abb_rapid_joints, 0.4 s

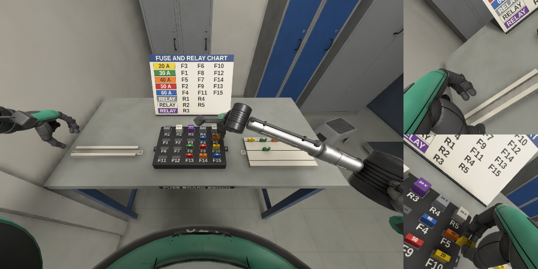R joints 49 39 -67 116 24 -83 67, 463 -81 105, 2 -1 -100, 100 0 2, 4, tips 15 37 124, 24 57 125, 6 57 125, -9 41 58, -21 39 53. L joints -29 57 40 121 62 -71 7, 385 447 184, 0 1 -100, -100 1 0, 47, tips 15 -15 124, 24 -78 126, 7 -78 125, -10 -40 66, -22 -39 60. Torso joints 361. Base. Head 0 49. Camera 90 0 554, 64 0 -77, 0 -100 0
T_ROB_R: MoveAbsJ [49.1,39.4,-66.6,115.6,23.7,-83.2,67.0], vmax, fine, tool0;
T_ROB_R: g_MoveTo 4.4;
T_ROB_R: Set_thumb [15.3,37.5,124.1];
T_ROB_R: Set_index [23.9,57.2,125.0];
T_ROB_R: Set_middle [6.3,56.6,125.2];
T_ROB_R: Set_ring [-9.4,40.6,57.9];
T_ROB_R: Set_little [-20.9,39.4,52.6];
T_ROB_L: MoveAbsJ [-28.9,56.6,40.1,120.8,62.5,-71.2,6.9], vmax, fine, tool0;
T_ROB_L: g_MoveTo 47.4;
T_ROB_L: Set_thumb [14.6,-15.5,124.2];
T_ROB_L: Set_index [24.0,-77.8,125.7];
T_ROB_L: Set_middle [6.6,-77.9,125.3];
T_ROB_L: Set_ring [-10.1,-40.2,65.9];
T_ROB_L: Set_little [-21.5,-39.1,59.7];
Set_torso [361.4];
Set_base [0.0,0.0,0.0];
Set_head [0.0,48.8];

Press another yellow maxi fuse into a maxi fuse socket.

T_ROB_R: MoveAbsJ [53.1,21.2,-70.6,102.5,19.3,-87.3,69.1], vmax, fine, tool0;
T_ROB_R: g_MoveTo 0.0;
T_ROB_R: Set_thumb [16.5,49.8,120.0];
T_ROB_R: Set_index [22.9,51.9,123.2];
T_ROB_R: Set_middle [5.7,50.5,122.7];
T_ROB_R: Set_ring [-10.4,41.5,57.0];
T_ROB_R: Set_little [-20.9,40.4,51.7];
T_ROB_L: g_MoveTo 47.5;
T_ROB_L: Set_thumb [14.7,-15.4,124.1];
T_ROB_L: Set_index [23.9,-77.5,125.7];
T_ROB_L: Set_middle [6.6,-78.4,125.2];
T_ROB_L: Set_ring [-10.1,-40.1,65.2];
T_ROB_L: Set_little [-21.1,-39.3,59.3];
